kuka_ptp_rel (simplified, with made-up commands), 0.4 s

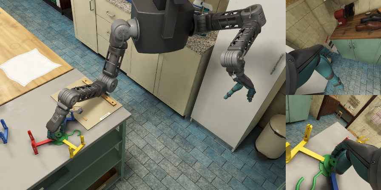R joints 12 13 44 102 -5 -84 8, 426 -649 31, -1 0 -100, 59 -81 0, 21, tips 5 26 123, 24 61 124, 7 65 124, -10 41 60. L joints 128 24 -122 85 97 -98 127, 592 188 316, 6 -9 -99, -24 -97 7, 96, tips 15 12 123, 21 -106 124, 4 -106 125, -13 -107 122. Torso joints 359. Base. Camera 1253 -518 1149, -66 24 -72, 26 96 8

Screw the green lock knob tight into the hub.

R: GRIP(20.4)
R: SET_thumb({thumb_x -0.5, thumb_y -4.1, thumb_z 1.3})
R: SET_index({index_x 0.2, index_y 1.2, index_z 0.2})
R: SET_middle({middle_x 0.2, middle_y 1.8, middle_z 1.1})
R: SET_ring({ring_x 0.0, ring_y -0.5, ring_z 0.9})
L: PTP_REL {A1 -0.01, A2 -0.02, A3 0.00, A4 -0.05, A5 0.00, A6 0.00, A7 -0.02}
